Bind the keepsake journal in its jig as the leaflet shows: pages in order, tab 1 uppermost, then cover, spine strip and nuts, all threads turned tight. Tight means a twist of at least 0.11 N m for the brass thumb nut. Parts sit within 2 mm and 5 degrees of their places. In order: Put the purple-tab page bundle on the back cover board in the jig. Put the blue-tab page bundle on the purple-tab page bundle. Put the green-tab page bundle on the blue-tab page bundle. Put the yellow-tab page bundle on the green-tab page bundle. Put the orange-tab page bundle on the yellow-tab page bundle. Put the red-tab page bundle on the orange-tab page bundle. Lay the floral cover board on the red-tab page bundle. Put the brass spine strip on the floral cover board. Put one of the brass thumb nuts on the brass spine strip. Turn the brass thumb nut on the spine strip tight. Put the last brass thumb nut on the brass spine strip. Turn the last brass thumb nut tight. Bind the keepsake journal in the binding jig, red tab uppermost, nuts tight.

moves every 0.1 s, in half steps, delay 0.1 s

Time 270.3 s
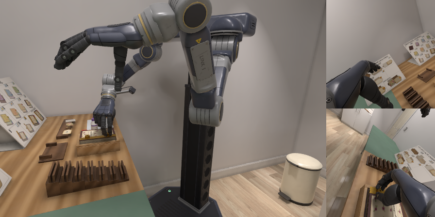C515 R445575424501599490503490401007t514537624i524556624m505561626r490542556l478541551e427536531 L461510347454587517588544516096t515512623i521394624m504394625r487393622l472396602e533537380

Rt499498500i499501500m500503500l500499501
Rt500497500i500502500m500503500
Rt500496500i500503500m500504500
Rt501493500i500508500m500505499r500500503l501499502
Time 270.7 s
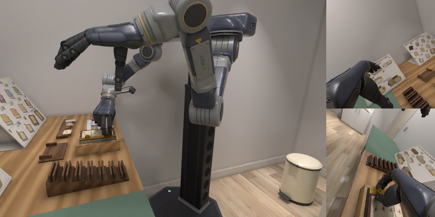C515 R445575424501599490503490401013t513533624i523559625m505564627r490540557l478540552e427535531 L461510347454587517588544516096t515512623i521394624m504394625r487393622l472396602e533537380

Ri500509500m501502499r500499504l501498503
Rt501497500l501499505
Rt501498500i500502501r499501504
Rr499501504l500500502
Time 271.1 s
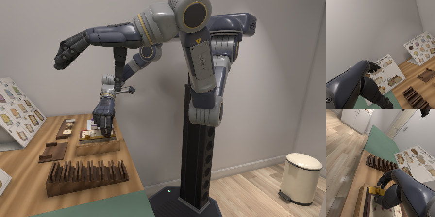C515 R445575424500599490503490401025t514528624i523568625m506567626r491540561l479539556e427535531 L461510347454587517588544516096t515512623i521394624m504394625r487393622l472396602e533537380

Rt501499500i500498500l500500502
Rm500499500r500500502
Rr500500502l500500502
hold
R502500500500498500500t500501500
R502500502500474500500
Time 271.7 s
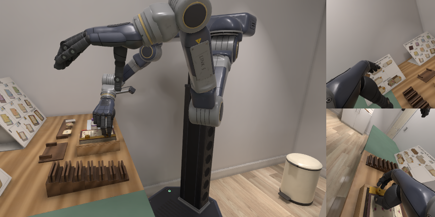C515 R445575424500599490503490401024t515527624i523566625m506566626r490540566l478539560e427535531 L461510347454587517588544516096t515512623i521394624m504394625r487393622l472396602e533537380

R500498502500446500500
R498498500500430502500e452438474
R496498498500424500500t500499500
R498496498500422500500
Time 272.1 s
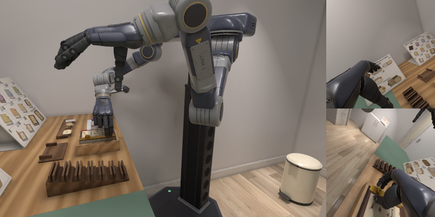C515 R445575424503600491536491407023t515528624i523566625m506566626r490540566l478539560e420525528 L461510347454587517588544516096t515512623i521394624m504394625r487393622l472396602e533537380

R498496498498422500500
R500498498498444498500
hold
R502502502500496500500
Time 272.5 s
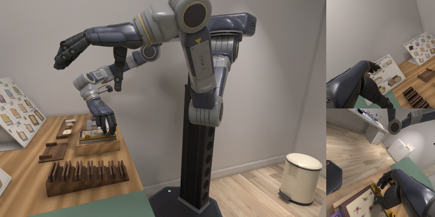C515 R444575423508599494578489438024t515527624i523566625m506566626r490540566l478539560e416524517 L461510346454587517588544516096t515512623i521394624m504394625r487393622l472396602e533537380

hold
hold
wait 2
Rt500504500i500497500m500495499
Ri500496500m500494499
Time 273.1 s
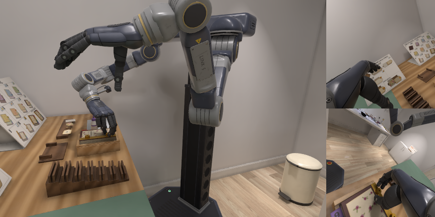C515 R444575423509599494579489439024t515527624i523566625m506566626r490540566l478539560e416524517 L461510347454587517588544516096t515512623i521394624m504394625r487393622l472396602e533537380

Rt500504500i500496500m500495500
R502498500t500504500i500496500m500496500
Ri500496500m500495500
Rt500499500i500496500m501500500
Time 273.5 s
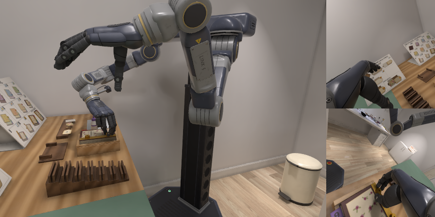C515 R444575423509599494579489439014t515532624i523561625m506560625r490540566l478539560e416524516 L461510347454587517588544516096t515512623i521394624m504394625r487393622l472396602e533537380

Rt500501500i500499500m500499500
R500500502t500511497i499496499m500495498r500500499l501501499
Rt501519494i499493497m499491496r500500497l501500497
Rt501517494l501500497
R502500502500502500500t502517494i499492497m499490495r500500497l501500497
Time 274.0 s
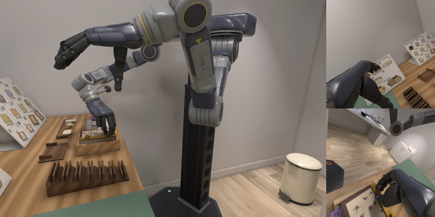C515 R444575423509599494579489439010t515534624i524559625m506559625r490540564l479539558e416524516 L461510347454587517588544516096t515512623i521394624m504394625r487393622l472396602e533537380

R502498502500516500500i498492497r500500497l501501497
R504498502500530500500t502517494i498491497
R504498502500538500500t503518494r500500497l500500498e506498532
R504498502500540500500l500500498
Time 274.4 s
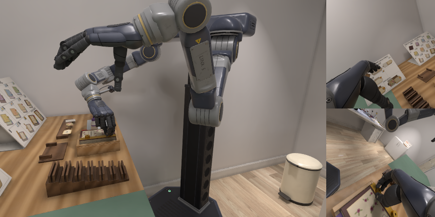C515 R444575423508599493571490430009t515534624i524559625m506558625r490540561l479540555e417524520 L461510347454587517588544516096t515512623i521394624m504394625r487393622l472396602e533537380

R504498502498538500500r500501497l500500498
R504498502498538500500t504516494i498493497m500491496r500501497l500501498
R504498502500538500500e504496520
R502498502500538500500
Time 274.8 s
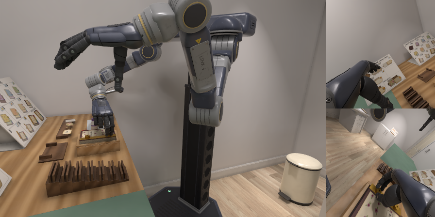C515 R444575423505599491544489411008t513535624i524558625m506559625r490541558l479540552e418524526 L461510347454587517588544516096t515512623i521394624m504394625r487393622l472396602e533537380

R502498502500540500500t506516494r500501499l500501499
R502500502500540500500t507519493i498492497m499488494
R502500502500538500500t508521492i498491497m499487494r500501499
R502498502500538500500t508523491i498490497m499485493r499501499
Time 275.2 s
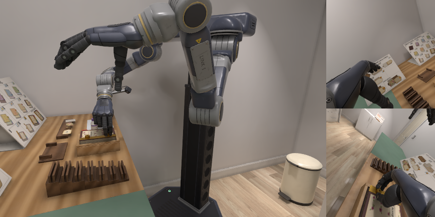C515 R445575423502599490517490402008t512535623i524557624m506560625r490542557l478541551e421526530 L461510347454587517588544516096t515512623i521394624m504394625r487393622l472396602e533537380

R502498502500540500500i498490496
R502500500500538500500t509523491
R500500500500524500500
hold
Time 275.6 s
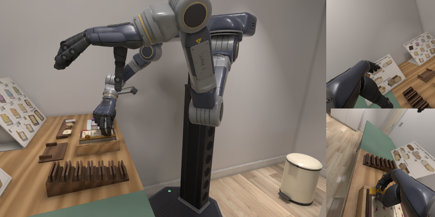C515 R445575423499599490492490401007t512535623i524557624m505559625r489543556l478542551e428536530 L461510347454587517588544516096t515512623i521394624m504394625r487393622l472396602e533537380

hold
Rt507517494i498492497m501490495
Rt502506498i499497499m500497499
R502498502t500499500i499500500m500501500
Rt500498500i500502500m499503500
Rt500497500i500503500m500503500
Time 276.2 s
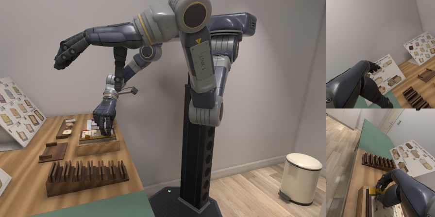C515 R445575423499599490489490401009t512535623i524559625m505559626r489543556l478542551e429537530 L461510347454587517588544516096t515512623i521394624m504394625r487393622l472396602e533537380

Rt500496500i500503500m500504500
Rt502495500i499506500m501506500r500500503l500499504
Rt502496501m501504500r500499504l500499503
Rt502497501r501498507l501498506
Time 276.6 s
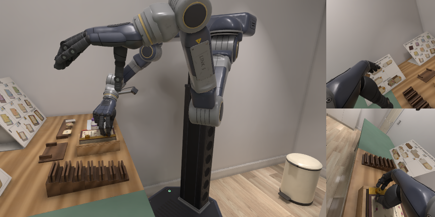C515 R445575423499599490489490401018t512530623i524563625m505564625r489542557l478541552e429538530 L461510347454587517588544516096t515512623i521394624m504394625r487393622l472396602e533537380

Rr500499504l501500503
Rt501499500m501500500r500501503l500500503
Rr500500502l500500502
Rt501499500r500499503
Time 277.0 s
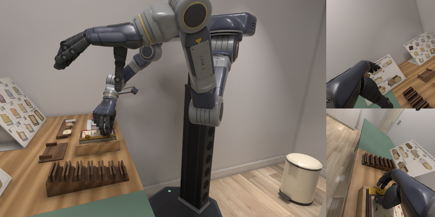C515 R445575423499599490489490401023t514528624i524567625m506566625r490542563l478540557e429538530 L461510347454587517588544516096t515512623i521394624m504394625r487393622l472396602e533537380

hold
Rl501500501
R502500502500496500500
R502498502500470500500
R500498502500446500500
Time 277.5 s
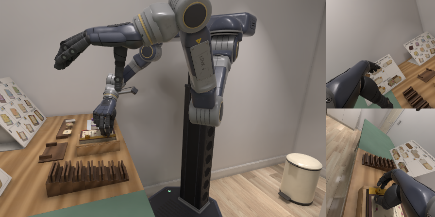C515 R445575423499599490490490401024t515528624i524567625m506566625r490540566l479540559e429537530 L461510347454587517588544516096t515512623i521394624m504394625r487393622l472396602e533537380

R498498500500436500500l500499501
R496496498500432500500
R496496498500432500500
R500496498498432500500
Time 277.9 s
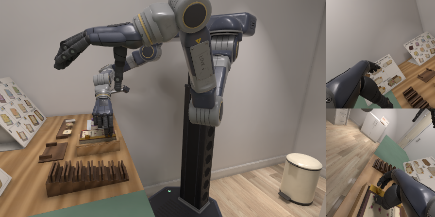C515 R444575424504600492534491407024t515527624i524567625m506566625r490540566l479539560e417520527 L461510347454587517588544516096t515512623i521394624m504394625r487393622l472396602e533537380

R500498500498432500500
R500500502498436500500
R500500500500460500500
R502500500
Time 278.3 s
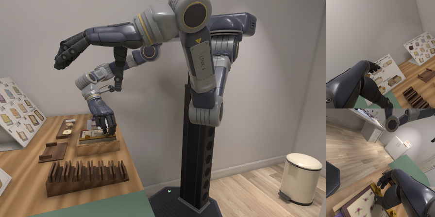C515 R444575424508599493575490435024t515527624i524567625m506566625r490540566l479539560e415520518 L461510347454587517588544516096t515512623i521394624m504394625r487393622l472396602e533537380

R502500502
hold
hold
hold
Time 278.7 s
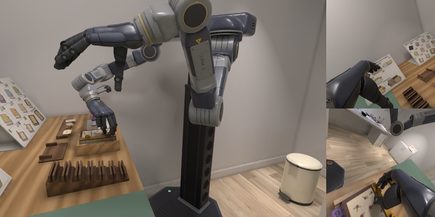C515 R444575423508599494579490439024t515527624i524567625m506566625r490540566l479539560e415521516 L461510347454587517588544516096t515512623i521394624m504394625r487393622l472396602e533537380

Rt500504500i500497500m500495500
R502500500500502500500
R504500500498516500500t500505500i500497500m500495500
R504498502498530500500t500504500i500496500m500494500
R502498504500538500500t500504500m500495500e504496532
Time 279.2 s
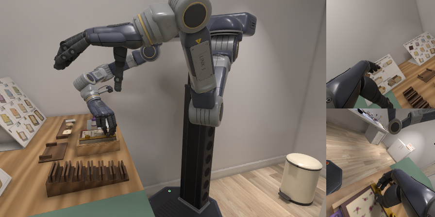C515 R444575423508599493574490433015t515532624i524563625m506561626r490540566l479539560e415521518 L461510346454587517588544516096t515512623i521394624m504394625r487393622l472396602e533537380

R502498504500540500500t500504500i500496500m500499499
R504500504500538500500t500499500i500496501
R504500502500538500500e502492522
R502498502500538500500t501507498i500499499m500494498l500500499
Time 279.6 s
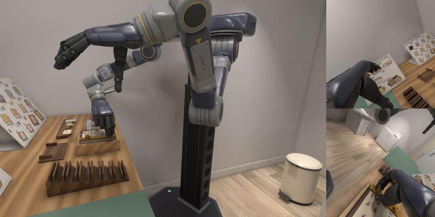C515 R445575423505599491551490415013t514532625i524559626m507561626r490540566l479539560e416520524 L461510347454587517588544516096t515512623i521394624m504394625r487393622l472396602e533537380

R502500502500538500500t503518494i499496497m499490496r500500497l501501498
R502500502500538500500t502517495i499495497m499489496l501500497
R502498500498536500500t502517494i498494497m499488495r500500497l501501497
R502498500498524500500t502517494i498493498m499487495r500500497e508512504
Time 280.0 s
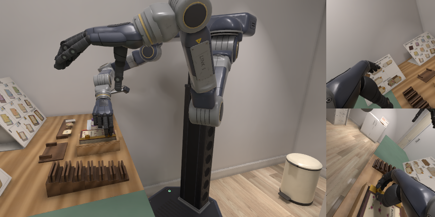C515 R445575424502600490525490404009t514535624i524558625m506560626r490540563l479539557e417520528 L461510347454587517588544516096t515512623i521394624m504394625r487393622l472396602e533537380

Rr500500497l501500498
Rt504517494r500500497l500500498
Rt504519493i499493497m500488494r500500497l500500498
R500498502500502500500t505523491i499491496m500486493l500500498
R502498502500514500500t505525490i498490496m500485492r500501497l500501498
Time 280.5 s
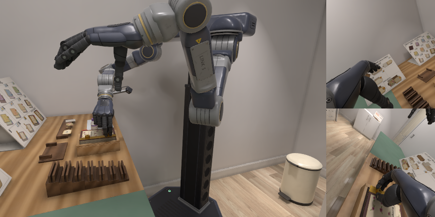C515 R445575423502599490518490402008t513535624i523558625m506559626r490540560l479540554e418521529 L461510347454587517588544516096t515512623i521394624m504394625r487393622l472396602e533537380

R502498502500526500500l500501498
R502498502500530500500t505522492i498492497m499486493
R502498502500532500500t505517494i499495498m499488494r500501499l500501499
R502500502500532500500t506519494i499494498m499486494l500501499
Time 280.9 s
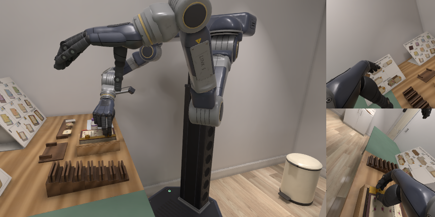C515 R445575423500599490502490401008t512536624i523557624m507560626r490541557l478541552e422528530 L461510347454587517588544516096t515512623i521394624m504394625r487393622l472396602e533537380

R500498502500530500500t507521492i498493497m499485492r500502499
R500498502500520500500t508524491i498492497m498483492
Rt509525490m498482491
Rt510525490
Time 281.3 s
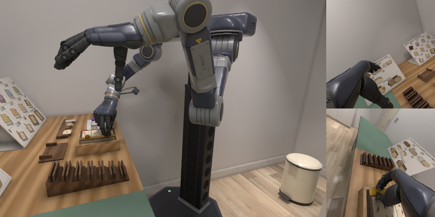C515 R445575423498599490482490402008t510536624i523557624m507561626r490543556l478542551e428537529 L461510347454587517588544516096t515512623i521394624m504394625r487393622l472396602e533537380

hold
R500498502500502500500
R502498502500516500500t511525490m497481491
R502500502500532500500
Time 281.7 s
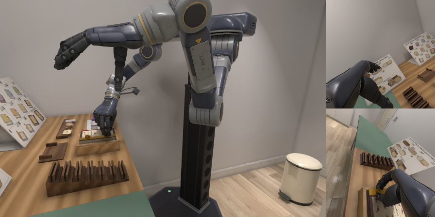C515 R445575423498599490480490403008t511536624i524557624m509561626r490543556l478542551e428537529 L461510347454587517588544516096t515512623i521394624m504394625r487393622l472396602e533537380

R502500502500540500500m496481490e530544476
R504500502500538500500t512525489m494480489
R502500502500524500500
Rt513525489
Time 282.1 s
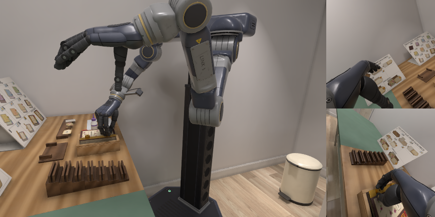C515 R445575423496599491457490410008t511536624i524557624m508561626r490543556l478542551e434545525 L461510347454587517588544516096t515512623i521394624m504394625r487393622l472396602e533537380

R502498502i497489496m501486493
hold
hold
Rt510524490i496486495
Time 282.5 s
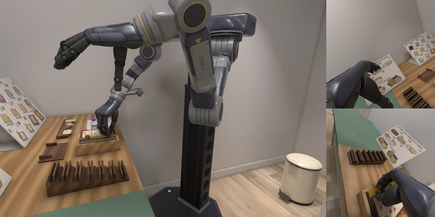C515 R444575424495599491454490412007t514537624i525560625m506557625r490543556l478542551e435546524 L461510347454587517588544516096t515512623i521394624m504394625r487393622l472396602e533537380

Rt505513496i498492498m499493497
Rt499500500i501499500m499500500
Rt499499499i501500499m499502500
Rt500498499i500502499m500503500
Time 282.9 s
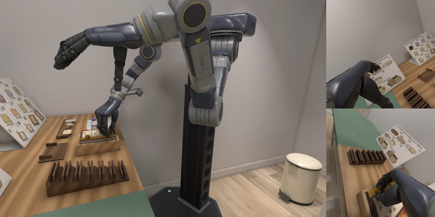C515 R444575423495599491454490412009t513535624i525561626m505557625r490543556l478542551e435546524 L461510347454587517588544516096t515512623i521394624m504394625r487393622l472396602e533537380

Rt501497500i500503500m500504500
Rt501494500i500506500m500508500r500499502l500499501
Rt501494501i500504500m501508500r500497503l501497503
Rt501496501i499502500m501505500r500498506l501498505
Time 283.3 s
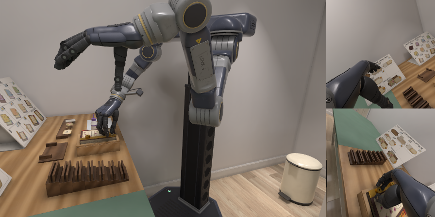C515 R445575423495599491454490412019t514530624i525566625m505564625r490542557l478541552e435546524 L461510347454587517588544516096t515512623i521394624m504394625r487393622l472396602e533537380

Rr500499504
Ri499499500l500500502
Rt501499500m500499500r500500502l500500502
Rt501498500
Rr500500502
Rr500500502l500500502
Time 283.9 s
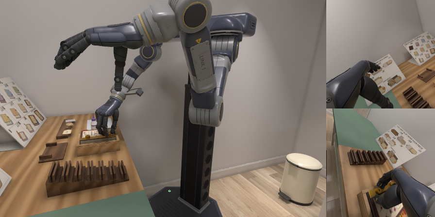C515 R445575423495599491454490412023t514528624i523566625m506567625r490540562l478539557e435546524 L461510347454587517588544516096t515512623i521394624m504394625r487393622l472396602e533537380

hold
R502498502r500500502
R502492500t501498501l501500501
R500486500500498500500t501499500
R500484502500496500500t500501500
R498482502500490500500
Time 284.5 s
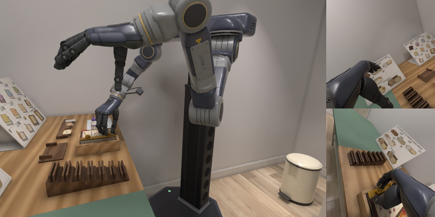C515 R445574423495599491454490412025t515526625i523566625m506566625r490540566l479539559e435546523 L461510347454587517588544516096t515512623i521394624m504394625r487393622l472396602e533537380

R496484500500478502500
R492488498500466500500
R488490498500456500500
R484490496500450500500
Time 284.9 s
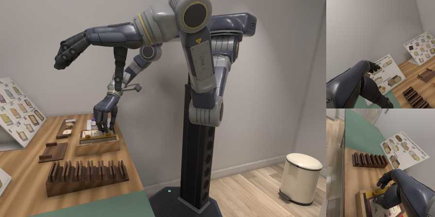C515 R444571423497600491469490405024t515527624i523566625m506566625r490540566l479539560e430541526 L461510347454587517588544516096t515512623i521394624m504394625r487393622l472396602e533537380

R480492494500448500500
R474494492500446500500
R468498490498446500500
R466500490498448498500
